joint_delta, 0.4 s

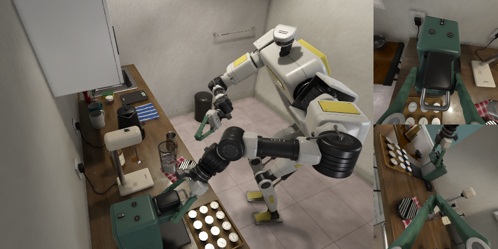R joints 84 7 -81 106 11 -46 -21, 581 226 190, 64 75 -18, 37 -10 92, 0. L joints 146 68 -116 94 -53 -17 -53, 716 591 193, 64 16 -75, 27 -96 2, 96. Torso joints 385. Camera 672 1064 916, -3 -79 -61, -100 6 -2

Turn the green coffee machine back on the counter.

R500500500500500500500501 L499499500500501500500528
